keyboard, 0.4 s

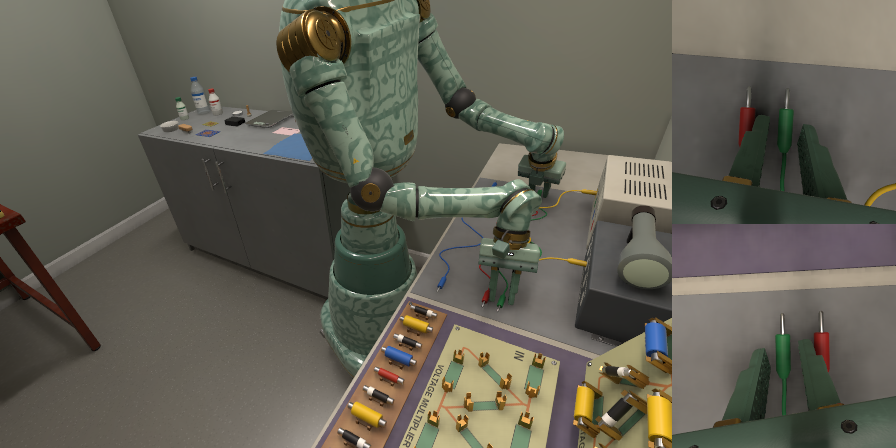R 290 626 583, -12 94 -32, -93 0 37, 26. L 545 624 990, 23 93 27, 76 1 -65, 26. Base. Camera 641, -6 56 83, 99 11 0

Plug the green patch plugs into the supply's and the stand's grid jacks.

R> f2 L> f3
